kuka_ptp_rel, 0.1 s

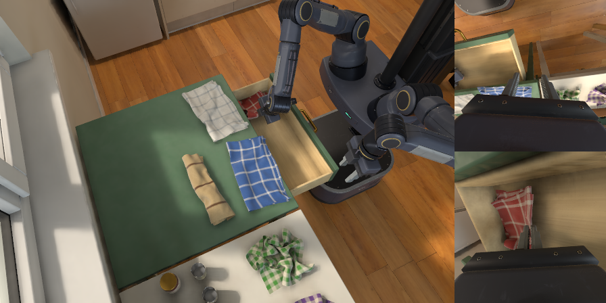R joints -13 61 11 90 -60 70 64, 479 -124 715, 0 -49 -87, 0 87 -49, 4. L joints 71 50 107 102 112 -96 -161, 431 323 945, 19 -5 -98, 27 96 1, 46. Torso joints 404. Base. Camera 920 570 1867, -17 -45 -88, -91 41 -3

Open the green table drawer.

R: PTP_REL {A1 -0.62, A2 0.94, A3 0.06, A4 -0.84, A5 0.24, A6 0.21, A7 0.37}
R: GRIP(5.6)
